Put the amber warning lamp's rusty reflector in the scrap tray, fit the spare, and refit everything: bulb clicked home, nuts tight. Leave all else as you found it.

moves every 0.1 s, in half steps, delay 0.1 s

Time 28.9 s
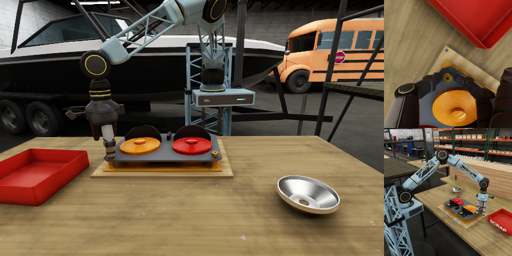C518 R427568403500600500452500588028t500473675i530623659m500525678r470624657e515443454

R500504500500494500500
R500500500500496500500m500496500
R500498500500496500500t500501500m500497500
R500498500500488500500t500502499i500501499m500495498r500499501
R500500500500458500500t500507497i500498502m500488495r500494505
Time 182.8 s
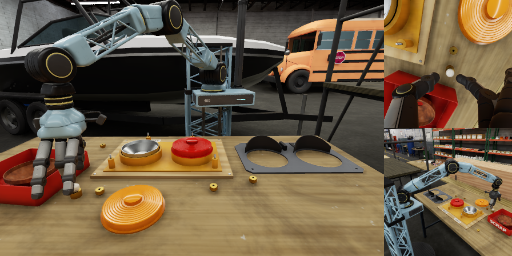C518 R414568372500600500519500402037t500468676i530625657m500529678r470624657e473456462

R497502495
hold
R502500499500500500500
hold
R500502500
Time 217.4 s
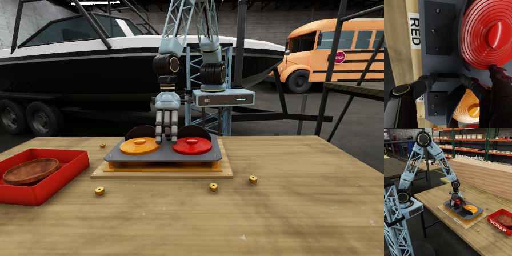C518 R474568446500600493499493400050t500463675i530600675m500536678r470602674e507401504

R500494500t500496500i500504498m500504500r500504498
R500482500t500495500m500505500
R500464500i500504498
R501450502t500498500i500510494m500501500r500509494
R500454500i500515490r500513490
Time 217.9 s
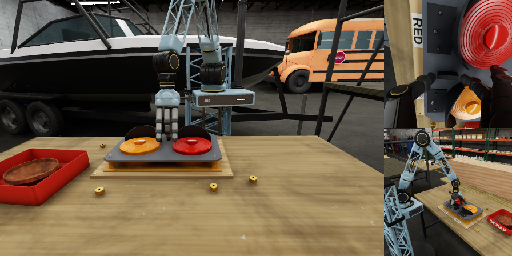C518 R474564446500600493502493400058t500459675i530603673m500540678r470605672e509400507

R500474500i500515489r500513490
Ri500511492r500510492
Rt500499501i500509492r500509492
Ri500505496r500509493
R498488501t500502501i500505495m500497500r500507493
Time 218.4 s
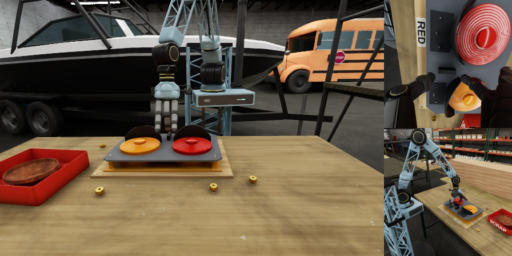C518 R474558446500600493502493400059t500458675i530619662m500540678r470617663e511397511

R492466502500502500500t500506500m500493500
R471454506500512500500t500510500m500490500
R435464509502526499500t500512500m500489500
R406482510502538499500t500504499i500500501m500495499r500505496
R392494514502542499500t500513496i500497503m500480494r500502498
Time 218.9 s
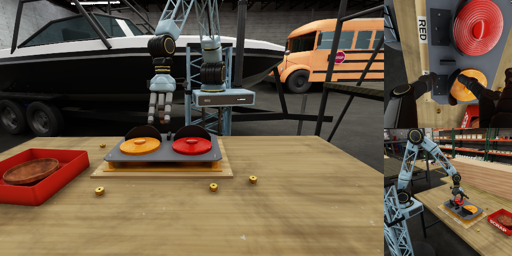C518 R467551447499600494493493400043t500465676i530624657m500531678r470619662e512395515

R393498515503542501500t500502500i500501500m500498500r500505495
R393502515503542501500t500502500i500501500m500497500r500504496
R393510513503542501500t500512497i500496503m500485495r500502498
R393518515502542499500t500500501i500500499m500503501r500506495
R396528513502542499500m500505502r500505496
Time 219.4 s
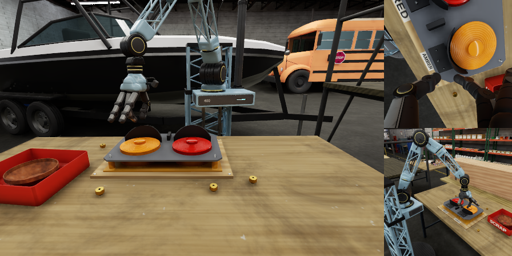C518 R438551451498600496455496411025t500473675i530624657m500521676r470619662e502400508

R401540513502540499500i500503497
R405550513503538501500i500503497r500503497
R407554512503536501500
R411558511500536500500i500503497
R418562512500532500500i500504497
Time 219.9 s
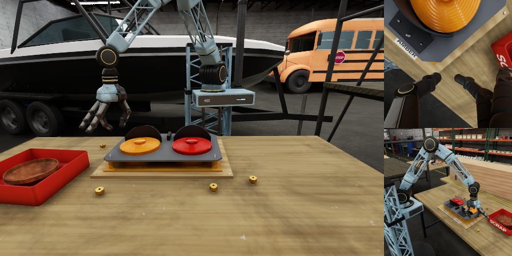C518 R412562455499600500426499433030t500472676i530617663m500525678r470624658e486413496

R430560512500528500500
R448548506500522500500
R467532503498514501500i500505496
R486514504i500505496
Ri500504496
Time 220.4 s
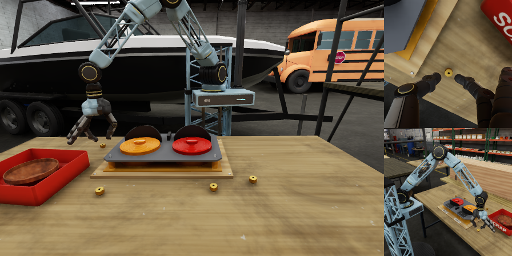C518 R395575457501600500412501453030t500472676i530621661m500526678r470624657e472426489

hold
Ri500503498
R502506499501494502500i500504496
R503522498501482502500i500503497
R502532496500478500500
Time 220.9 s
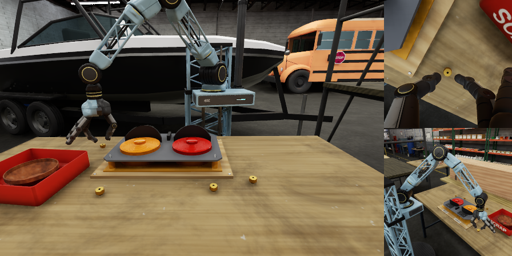C518 R395576457499600500413499451030t500472676i530623658m500526678r470624657e472426489

R502532499500486500500
R500522500500496500500
R500510500
hold
R501500502
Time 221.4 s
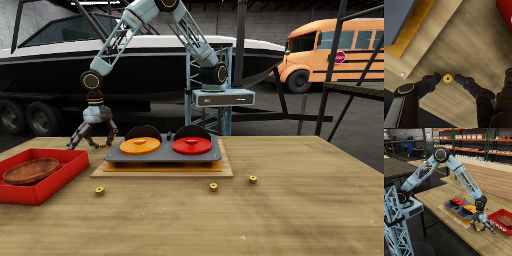C518 R395583457500600500418500443030t500472676i530625657m500526678r470624657e469429488

hold
Rt500503500m500497500
R500500500t500505500m500495500
hold
Rt500505500m500495500
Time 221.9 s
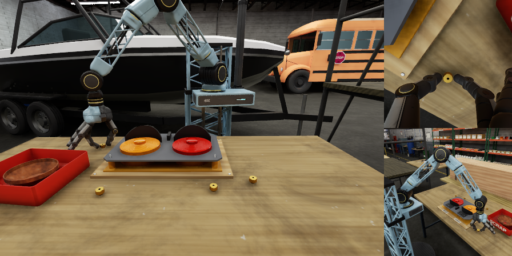C518 R395583457499600500418500443024t500475676i530625657m500523678r470624657e469429488

Rt500501500m500498500
Rt500504499i500497503m500493498r500497503
Rt500507497i500493506m500487495r500493506
Rt500509496i500493506m500486494
Rt500510497i500492506m500486495r500492506
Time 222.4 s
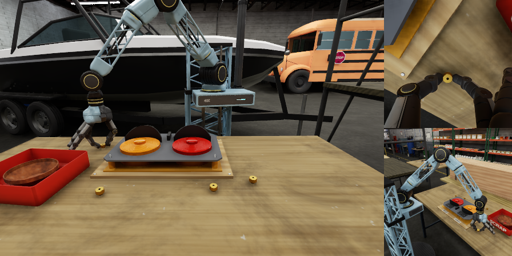C518 R395583457499600500418500443018t500477675i530621660m500519678r470621661e469429488

Ri500492506r500492506
Ri500492506r500492506
Ri500492505r500492505
Ri500492505r500492505
R502492499i500492505r500492505
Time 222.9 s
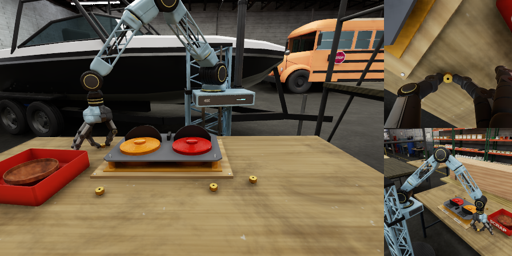C518 R395583457499600500418500443018t500478675i530609669m500519678r470609669e469429488

R503480501i500492505r500492505
R514462501500502500500i500492505r500492504
R537446499500506500500
R560436499500508500500
R575434497500510500500i500499500r500496501
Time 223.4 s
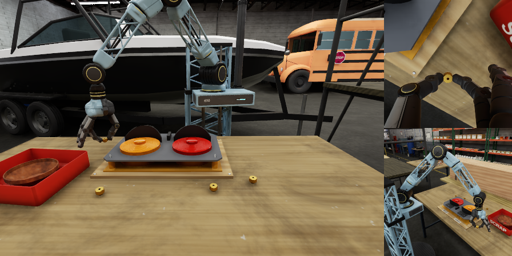C518 R400574457499600500416499445018t500478675i530599675m500519678r470598675e474424490

R582438497502512499500
R590444498502514499500
R594452497502514499500i500498500
R598458500502514499500
R599464499501514497500i500497501
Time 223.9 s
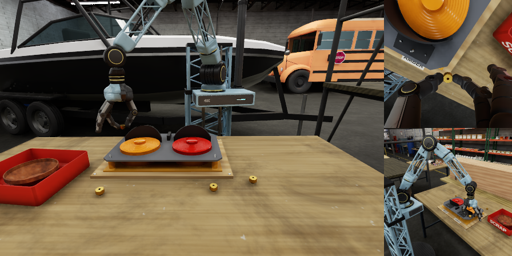C518 R423559456499600500410499455018t500478675i530597675m500519678r470594676e494409496

R601466498501514497500
R594482497502512499500
R578514498502510499500
R555542498501508497500
R525552499
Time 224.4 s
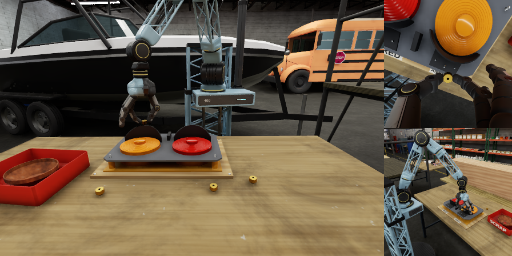C518 R447556456499600500406499466018t500478675i530595676m500519678r470594676e510401503

R506540499
R500520500500500500500
R500504500
hold
hold
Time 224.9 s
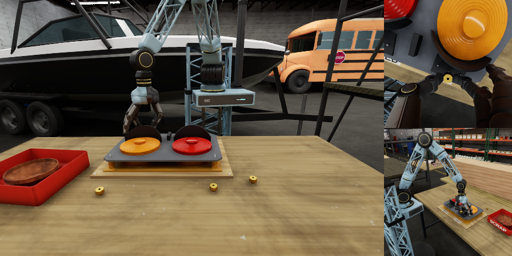C518 R449563456500600500406500467018t500478675i530595676m500519678r470594676e508404498

R499502498
R500506500
R500510500
R500510500
R499510498
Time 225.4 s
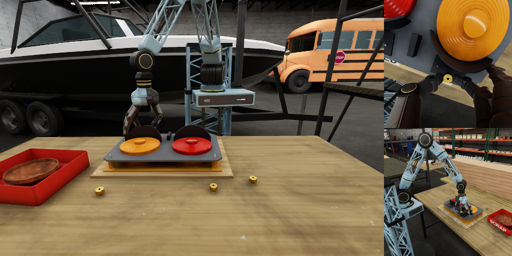C518 R449565456500600501406500467018t500478675i530595676m500519678r470594676e508404497

R500510500
R500510500
hold
R500498500
hold
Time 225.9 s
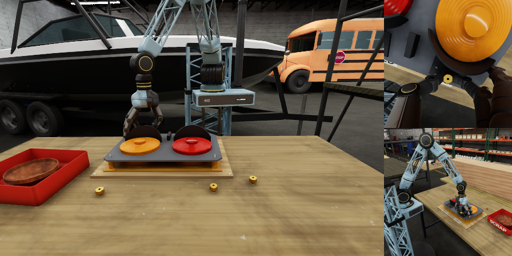C518 R449566456500600500406500467018t500478676i530595676m500519678r470594676e507405496

hold
R502500499
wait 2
R500500500500536500500
R500500500500572500500
R502502499500588500500
R500502500500588500500
R500500500500588500500
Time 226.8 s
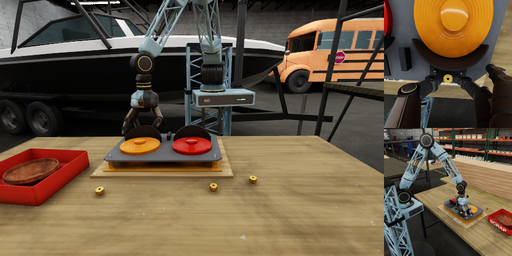C518 R449566456500600501400500509018t500478676i530595676m500520678r470594676e511407493

R502502499500582500500
R500502500498550501500
R500500500498518501500
R500500500500502500500
hold
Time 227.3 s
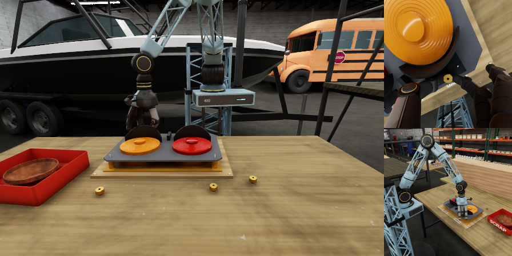C518 R449566456500600500420500560018t500478676i530595676m500519678r470594676e516409488

Rt500507498m500489497
R500500500500498500500t500502499m500496499
R500502500500496500500t500499500m500501500
R500502500500494500500
R500500500500492500500t500499500m500501500
